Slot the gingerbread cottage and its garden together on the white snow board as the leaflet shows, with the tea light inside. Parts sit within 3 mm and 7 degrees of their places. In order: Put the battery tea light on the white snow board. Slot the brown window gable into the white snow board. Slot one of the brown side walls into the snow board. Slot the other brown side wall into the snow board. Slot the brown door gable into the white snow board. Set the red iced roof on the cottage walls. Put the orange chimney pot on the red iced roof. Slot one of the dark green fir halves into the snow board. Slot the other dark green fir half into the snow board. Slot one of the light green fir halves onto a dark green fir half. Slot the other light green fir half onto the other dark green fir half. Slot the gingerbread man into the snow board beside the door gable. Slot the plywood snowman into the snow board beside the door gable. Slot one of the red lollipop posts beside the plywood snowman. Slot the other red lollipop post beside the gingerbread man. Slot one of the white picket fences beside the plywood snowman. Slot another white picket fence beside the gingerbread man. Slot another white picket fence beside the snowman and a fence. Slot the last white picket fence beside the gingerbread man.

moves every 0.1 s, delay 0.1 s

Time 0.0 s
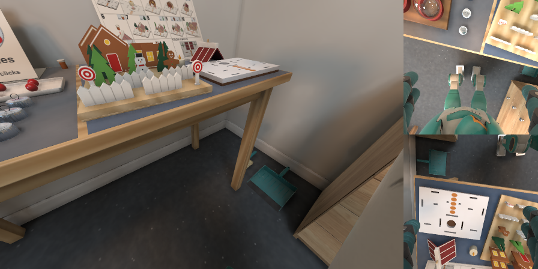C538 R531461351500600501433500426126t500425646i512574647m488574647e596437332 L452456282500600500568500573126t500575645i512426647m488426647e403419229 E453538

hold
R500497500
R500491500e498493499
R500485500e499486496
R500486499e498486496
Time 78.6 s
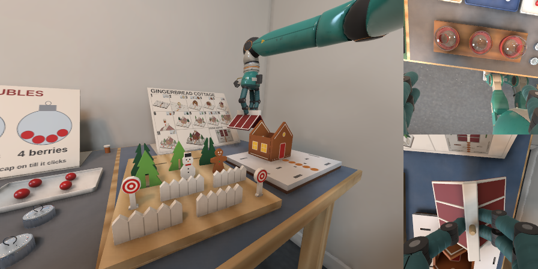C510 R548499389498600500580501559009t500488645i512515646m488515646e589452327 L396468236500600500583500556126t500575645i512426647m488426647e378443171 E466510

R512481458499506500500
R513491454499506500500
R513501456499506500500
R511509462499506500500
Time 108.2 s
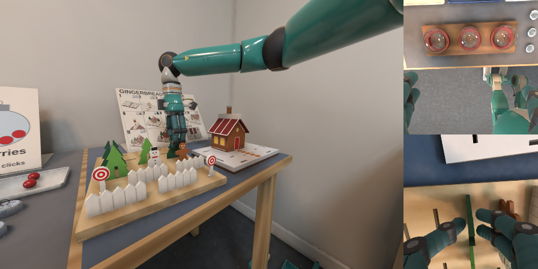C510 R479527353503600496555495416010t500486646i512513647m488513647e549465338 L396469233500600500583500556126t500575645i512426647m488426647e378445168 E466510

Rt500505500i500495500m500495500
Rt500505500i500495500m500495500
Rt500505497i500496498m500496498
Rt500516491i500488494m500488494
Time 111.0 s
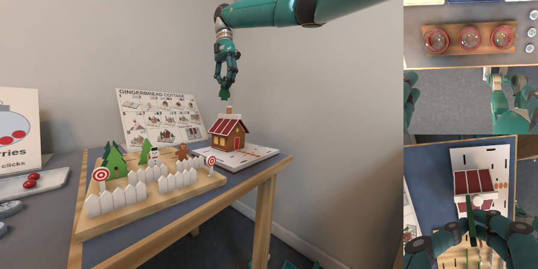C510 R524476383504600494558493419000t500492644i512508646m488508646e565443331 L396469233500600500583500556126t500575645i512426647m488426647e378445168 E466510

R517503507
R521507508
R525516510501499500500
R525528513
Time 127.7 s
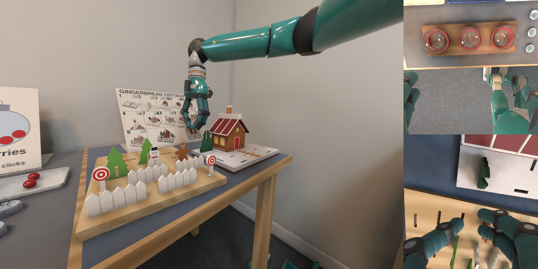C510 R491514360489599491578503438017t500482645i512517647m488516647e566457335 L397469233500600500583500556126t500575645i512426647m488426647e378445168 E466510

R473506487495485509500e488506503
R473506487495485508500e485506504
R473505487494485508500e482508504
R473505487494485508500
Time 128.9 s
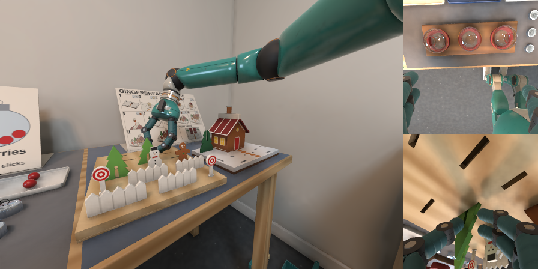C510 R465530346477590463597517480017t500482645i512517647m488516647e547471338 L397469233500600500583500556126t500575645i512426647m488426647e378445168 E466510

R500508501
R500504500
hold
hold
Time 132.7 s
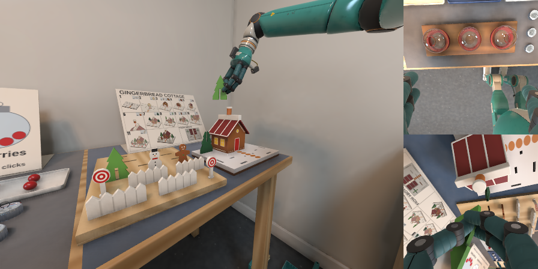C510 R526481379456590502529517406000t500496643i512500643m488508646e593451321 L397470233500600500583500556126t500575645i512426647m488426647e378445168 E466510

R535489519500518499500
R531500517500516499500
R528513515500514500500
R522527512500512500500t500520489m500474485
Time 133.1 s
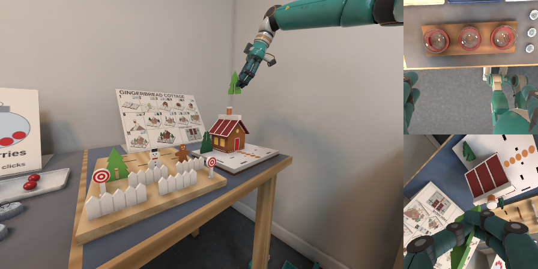C510 R541476388458590514503517401000t500496643i512500643m488508646e597450318 L397470233500600500583500556126t500575645i512426647m488426647e378445168 E466510

R517539509501509500500
R511546506501506500500
R507545504500504500500
R504539502
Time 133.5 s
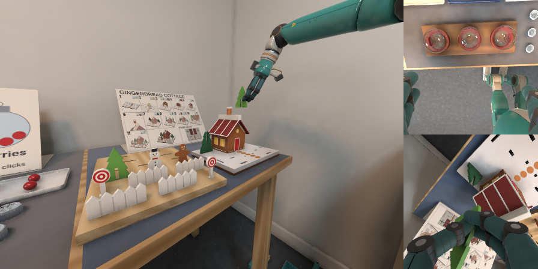C510 R548492392460590520489517402000t500496643i512500643m488507646e602450313 L397470233500600500583500556126t500575645i512426647m488426647e378445168 E466510

R502531501
R501523500
R500515499
R500509499
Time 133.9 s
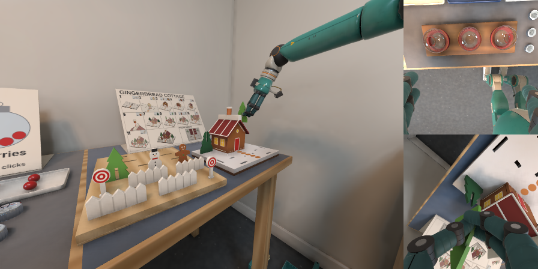C510 R550506393461590520488517402000t500496643i512500643m488507646e603451313 L397470233500600500583500556126t500575645i512426647m488426647e378445168 E466510

R500504500
hold
hold
hold
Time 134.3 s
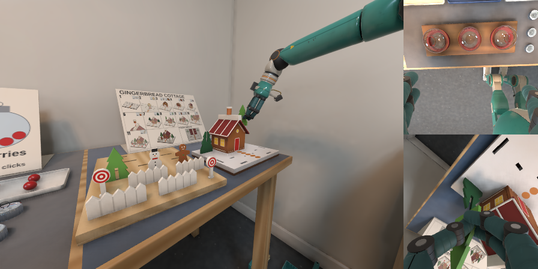C510 R550508393461590521488517402000t500496643i512500643m488507646e603452313 L397470233500600500583500556126t500575645i512426647m488426647e378445168 E466510

hold
hold
R499500500
Rm500473484
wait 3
R500501500500499499500
R500503501499498499500
R499505501499498499500
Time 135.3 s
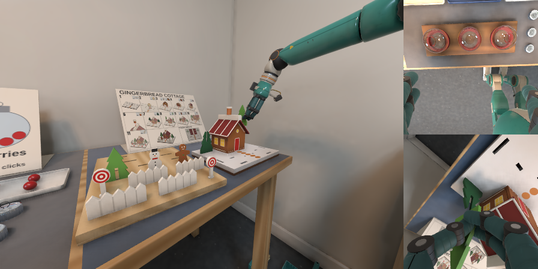C510 R549508393461590520489517402000t500496643i512500643m488507646e603452313 L397470233500600500583500556126t500575645i512426647m488426647e378445168 E466510

R500510500
R501513500500499500500t500519489m500473483
R500515500
R500516500
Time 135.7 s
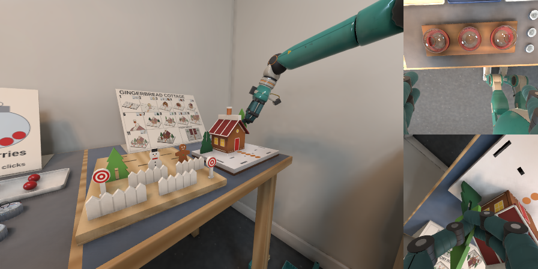C510 R549513393461590519491516402000t500495643i512500643m488507646e602453314 L397470233500600500583500556126t500575645i512426647m488426647e378445168 E466510

R500516500
R500515500
R500513500
R500510500
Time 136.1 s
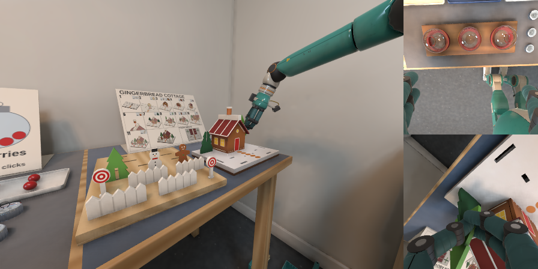C510 R549520393461590518491516402000t500495643i512499643m488507646e602454315 L397470233500600500583500556126t500575645i512426647m488426647e378445168 E466510

R500506500
hold
hold
hold
R500505500
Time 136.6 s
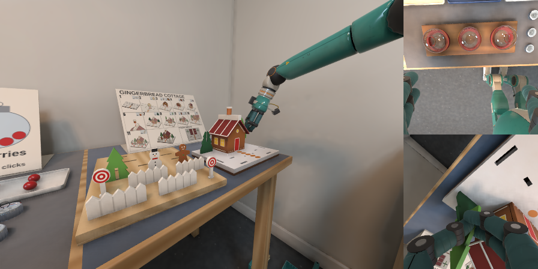C510 R549522393461590518491516402000t500495643i512499643m488507646e602455315 L397470233500600500583500556126t500575645i512426647m488426647e378445168 E466510

R500510500
R500514500
R500514500
R500512500
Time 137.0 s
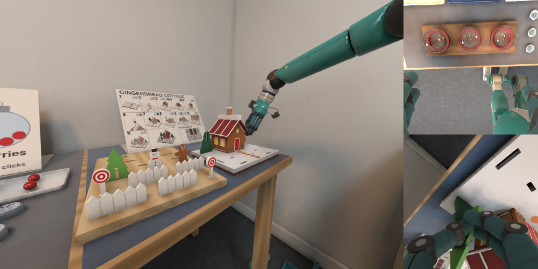C510 R549526393461590518491516402000t500495643i512499643m488507646e601455316 L397470233500600500583500556126t500575645i512426647m488426647e378445168 E466510

R500509500
R500507500
R500505500
hold
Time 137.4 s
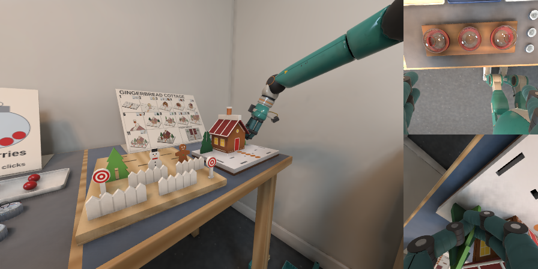C510 R549530393461590518491516402000t500495643i512499643m488507646e601457317 L397470233500600500583500556126t500575645i512426647m488426647e378445168 E466510

hold
Rt500514493i500490495m500478488
Rt500505498i500497499m500492497
Rt500499500i500501500m500501500
Rt500498500i500502500m500502500
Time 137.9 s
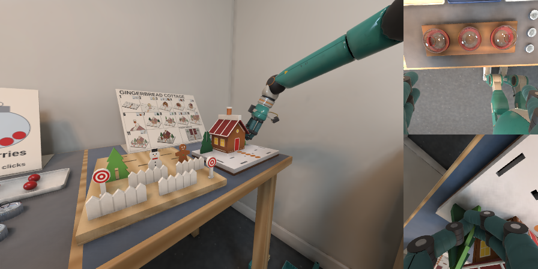C510 R549530393461590519491516402000t500494644i512500644m488508647e601457317 L397470233500600500583500556126t500575645i512426647m488426647e378445168 E466510

Rt500497499i500503499m500503499
Rt500496499i500504499m500503499
Rt500492501i500510502m500507500
Rt500492502i500511503
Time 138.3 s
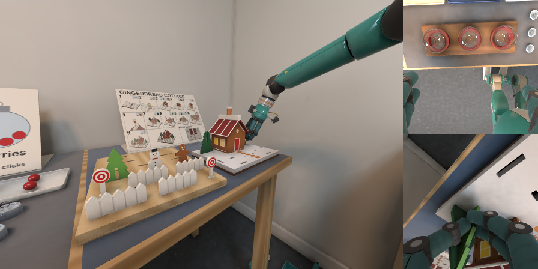C510 R549530393461590518491516402000t500490643i512504643m488512646e601457317 L397470233500600500583500556126t500575645i512426647m488426647e378445168 E466510

Ri500510503m500504501
Rt500496501m500501500
Rt500497501
R500500500t500496501i500502501
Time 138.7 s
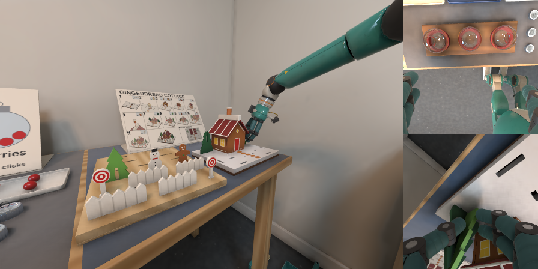C510 R549530393461590518491516402014t500485645i512515646m488516647e601457317 L397470233500600500583500556126t500575645i512426647m488426647e378445168 E466510

R501500500
R501500499t500496501
R502499498t500496501
R503498496
R504497494t500499501
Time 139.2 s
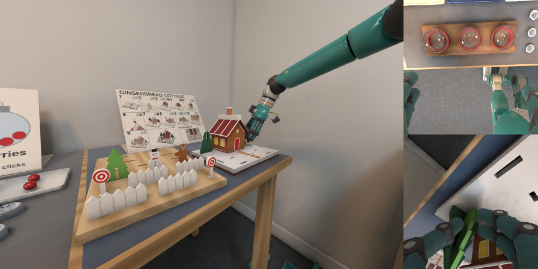C510 R550530392461590519491516402017t500482645i512516647m488516646e601456316 L397470233500600500583500556126t500575645i512426647m488426647e378445168 E466510

R504490494t500501500
R503482496t500502500
R501476498
R501474499
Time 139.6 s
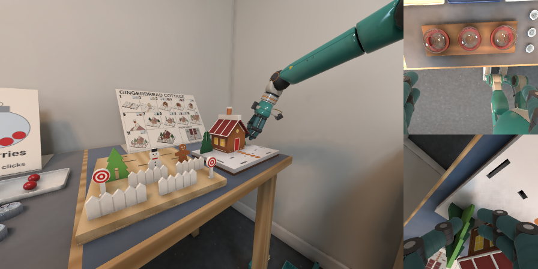C510 R551526390461590519491517402018t500481646i512516647m488516646e603454313 L397470233500600500583500556126t500575645i512426647m488426647e378445168 E466510

R500478500
R500485501
R500493500
hold
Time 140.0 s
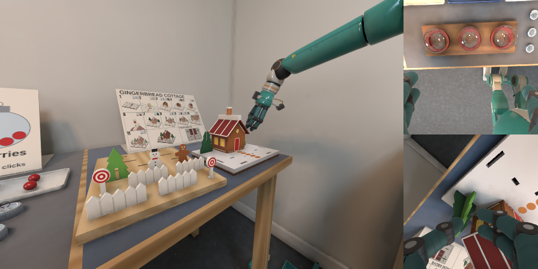C510 R551517390461590519491517402017t500482646i512516647m488516646e604452312 L397470233500600500583500556126t500575645i512426647m488426647e378445168 E466510

hold
hold
R500494500
R500486500
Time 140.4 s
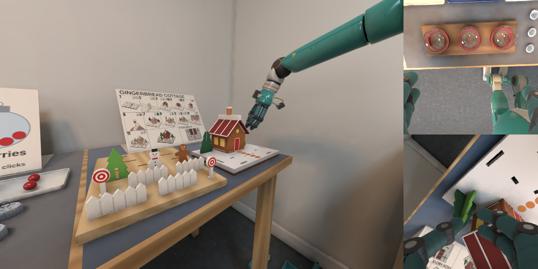C510 R552516390461590518491516402017t500482646i512516647m488516646e604452312 L397470233500600500583500556126t500575645i512426647m488426647e378445168 E466510

R499477500
R496470498500500499500
R491462494500501497500
R485458489500501496500
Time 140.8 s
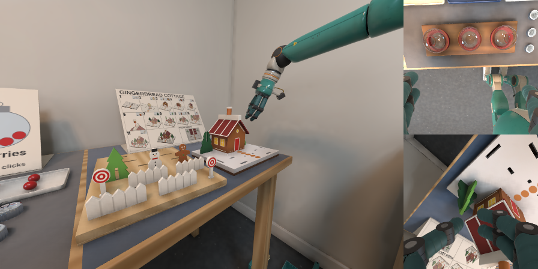C510 R550505389462591519491516402017t500482646i512516647m488516646e604451311 L397470233500600500583500556126t500575645i512426647m488426647e378445168 E466510

R476462484499502495500
R468471479499502493500
R461484475499502491500
R457495471499503491500
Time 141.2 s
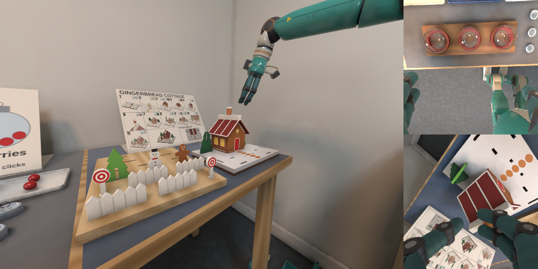C510 R539490381471594519490517402017t500482646i512516647m488516646e603450313 L397470233500600500583500556126t500575645i512426647m488426647e378445168 E466510

R456504470499503491500e480503518
R456508470499503490500
R455509470499503490500
R455511470499503490500
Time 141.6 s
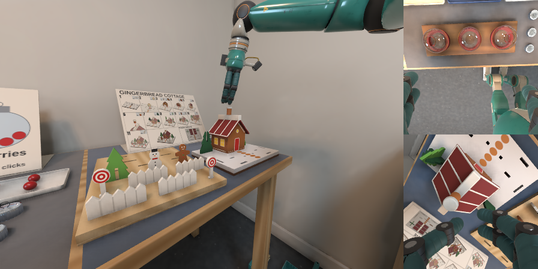C510 R520492368486597519488517402017t500482646i512516647m488516646e594452321 L397470233500600500583500556126t500575645i512426647m488426647e378445168 E466510

R455510470498503491500
R456510470498503491500
R456511470499503490500
R455511470499503490500e442503516
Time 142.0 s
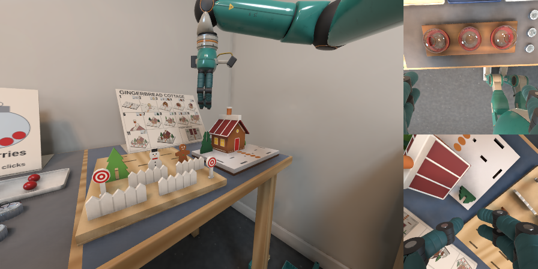C510 R501497355500598518485517403017t500482646i512516647m488516646e575455331 L397470233500600500583500556126t500575645i512426647m488426647e378445168 E466510

R455511470498503490500e443493509
R456510470498503490500e442483502
R456510469498503490500e440479496
R456509470498503491500e440481491
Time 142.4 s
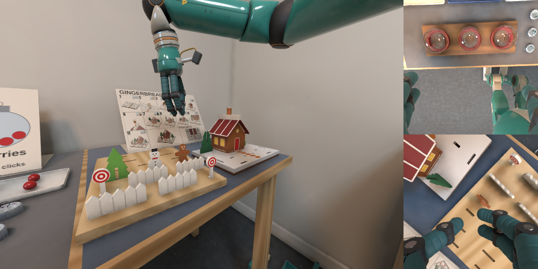C510 R482501342516598515484518403017t500482646i512516647m488516646e550452336 L397470233500600500583500556126t500575645i512426647m488426647e378445168 E466510

R456511470498503491500e439485486
R456513470498503491500e437490481
R457515471498503491500e438494476
R459520472498503491500e442504474
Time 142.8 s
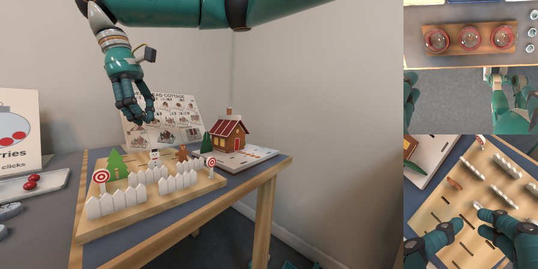C510 R463506329531595511481517403017t500482646i512516647m488516646e523446330 L397470233500600500583500556126t500575645i512426647m488426647e378445168 E466510

R463528475499502493500
R468535479499502494500
R477538485499502496500
R486537490499501497500
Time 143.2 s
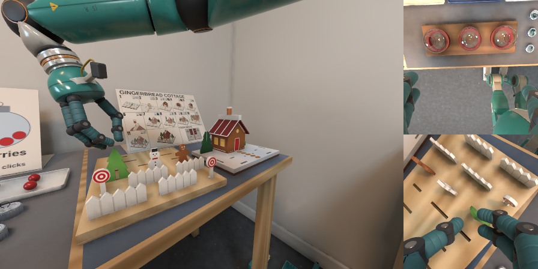C510 R448519319542591507479517404017t500482646i512516647m488516646e499452319 L397470233500600500583500556126t500575645i512426647m488426647e378445168 E466510

R493532495
R497525498
R499517499
R500512500
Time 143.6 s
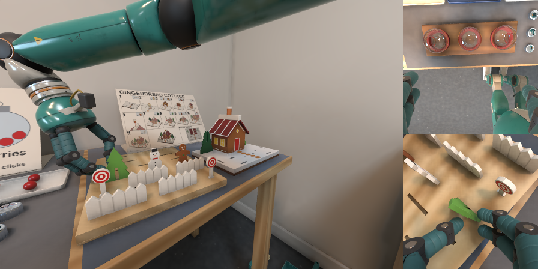C510 R446531317543590507479517404017t500482646i512516647m488516646e493461315 L397470233500600500583500556126t500575645i512426647m488426647e378445168 E466510

R500506500
R500502500
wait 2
Rt500506500i500495500m500495500
hold
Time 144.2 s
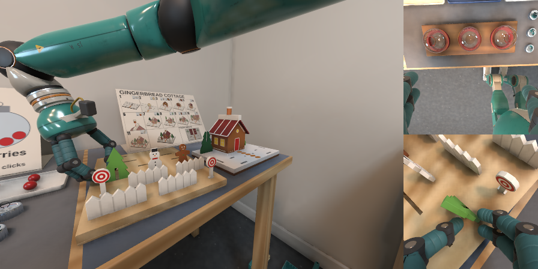C510 R446534317543590507479517404017t500482646i512516647m488516646e493463315 L397470233500600500583500556126t500575645i512426647m488426647e378445168 E466510

Rt500506500i500494500m500495500
Rt500506500i500494500m500495500
Rt500506500i500494500m500495500
Rt500506500i500494500m500495500
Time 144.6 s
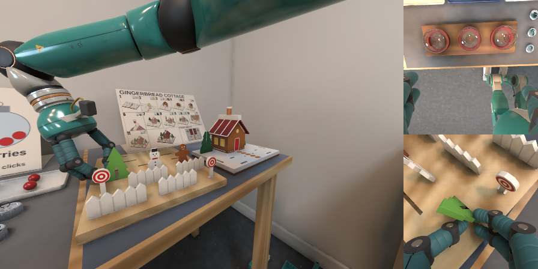C510 R446534317543590507479517404004t500489646i512510647m488511647e493463315 L397470233500600500583500556126t500575645i512426647m488426647e378445168 E466510

R500498500t500501499i500499499m500495500
R500493500t500511494i500490495m500493497
R500487500t500521487i500482490m500487492
R500483500t500528482i500476487m500482489
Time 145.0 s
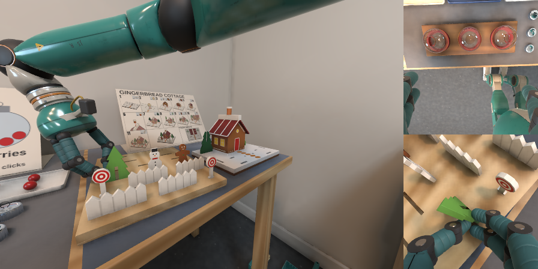C510 R446532317543590507479517404000t500493646i512508647m488505646e493462316 L397470233500600500583500556126t500575645i512426647m488426647e378445168 E466510

R502478502500498500500t500525484i500476487
R505472504500496500500t500523485i500475486m500486492
R510469507500492500500t500522486e512475504 Le500500499
R516471510500488500500e518469506
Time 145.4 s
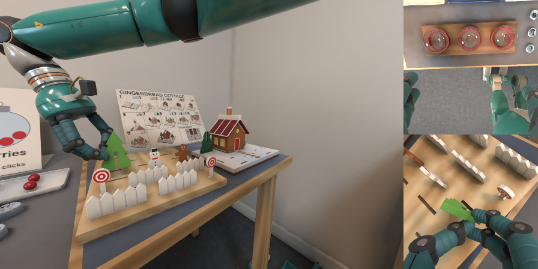C510 R447523318543590508482517403000t500497643i512508647m488501643e495457316 L397470233500600500583500556126t500575645i512426647m488426647e378445168 E466510

R521476513500485499500e522472508
R523482515500483499500
R524486517500482500500
R524489517500481500500
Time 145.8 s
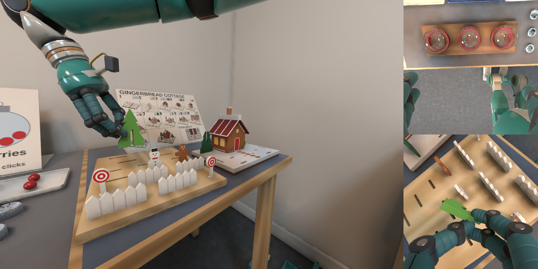C510 R455512324540590517503517402000t500497643i512508647m488501643e504445320 L397470233500600500583500556126t500575645i512426647m488426647e378445168 E466510

R524491516500481499500
R524491516500482499500
R524491516500482500500
R524492516500482500500
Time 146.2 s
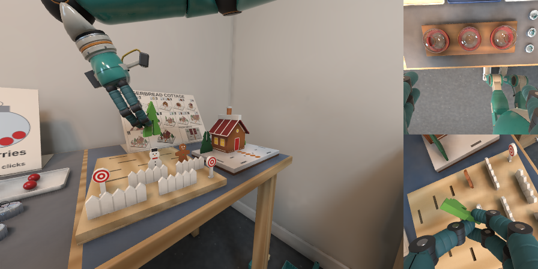C510 R465508331534590528531518407000t500497643i512508647m488501643e517440325 L397470233500600500583500556126t500575645i512426647m488426647e378445168 E466510

R524492516500481500500t500521487i500474485
R525492517500481499500
R525492517500482499500
R524491516499482500500e540494503
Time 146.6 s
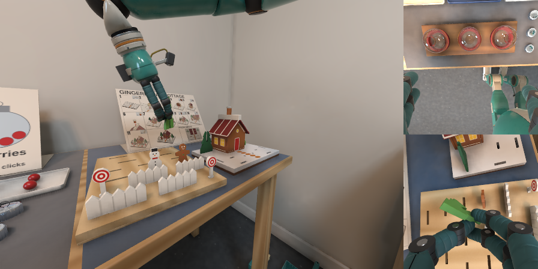C510 R476504338525589537556517419000t500497643i512508647m488501643e533438329 L397470233500600500583500556126t500575645i512426647m488426647e378445168 E466510

R524491517500482500500e541494501
R525492517500482500500
R525492516500481500500
R525492517500481500500
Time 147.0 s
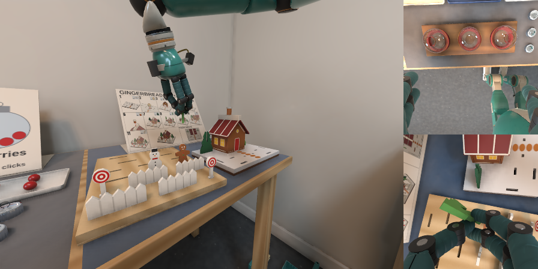C510 R486501345514590542576517437000t500497643i512508647m488501643e550436330 L397470233500600500583500556126t500575645i512426647m488426647e378445167 E466510

R525492517500482500500
R525493517500482500500
R524496516500482499500
R522500516500483499500
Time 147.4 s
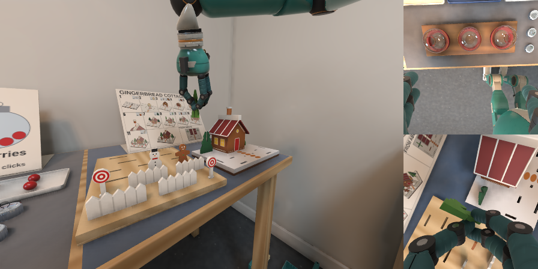C510 R497497353502590545590517461000t500497643i512508647m488501643e570439328 L397470233500600500583500556126t500575645i512426647m488426647e378445167 E466510

R519506514500485500500t500521488i500473485
R516512511500488500500
R512517508500491500500
R507519505500495500500
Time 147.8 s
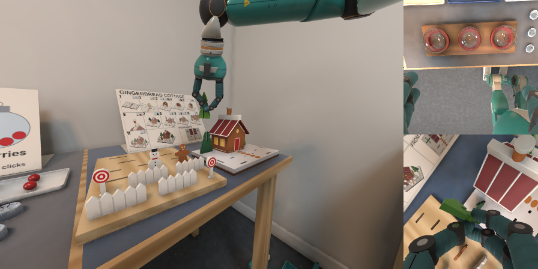C510 R505500359493589544597517482000t500496644i512508647m488500643e583443324 L397470233500600500583500556126t500575645i512426647m488426647e378445167 E466510

R503518502500498500500i500472484
R501514500
R500509500
hold
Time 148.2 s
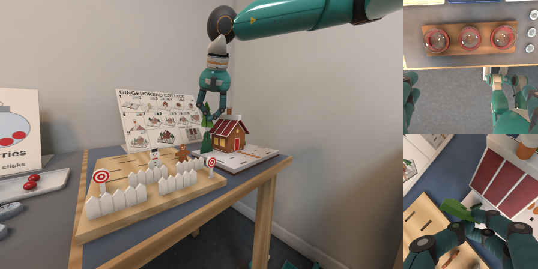C510 R507507360491590544598517487000t500496644i512508647m488500643e585446324 L397470233500600500583500556126t500575645i512426647m488426647e378445167 E466510

hold
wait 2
R500500500
R500501500501502501500
R500502500502503502500
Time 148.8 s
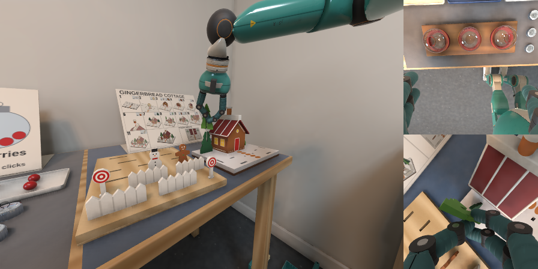C510 R507508360491590544598517487000t500496644i512508647m488500643e585446324 L397470233500600500583500556126t500575645i512426647m488426647e378445168 E466510

R499503501
R499505500501502501500
R500510500
R500514500
